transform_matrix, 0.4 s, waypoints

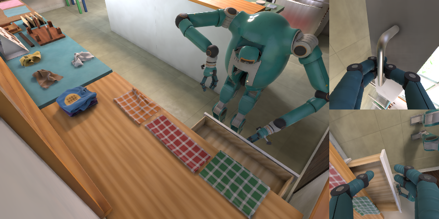R 396 -65 926, 14 18 -97, -97 24 -9, 40, tips 0 -29 146, 12 28 147, -12 28 147. L 407 281 689, 80 -39 -45, 49 0 87, 0, tips 0 -3 140, 12 -2 144, -12 -4 144. Base. Camera 1246 413 1761, -46 -48 -74, -72 70 0
right matrix: -0.214 -0.967 0.138 0.396 -0.954 0.238 0.183 -0.065 -0.210 -0.093 -0.973 0.926; gripper: 0.040; thumb: 0.000 -0.029 0.146; index: 0.012 0.028 0.147; middle: -0.012 0.028 0.147
left matrix: 0.341 0.494 0.800 0.407 0.919 0.004 -0.394 0.281 -0.198 0.870 -0.452 0.689; gripper: 0.000; thumb: 0.000 -0.003 0.140; index: 0.012 -0.002 0.144; middle: -0.012 -0.004 0.144
base: 0.000 0.000 0.000

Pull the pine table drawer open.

left matrix: 0.340 0.499 0.797 0.393 0.919 0.003 -0.394 0.283 -0.199 0.867 -0.457 0.686; thumb: 0.000 -0.019 0.129; index: 0.012 0.014 0.135; middle: -0.012 0.013 0.135
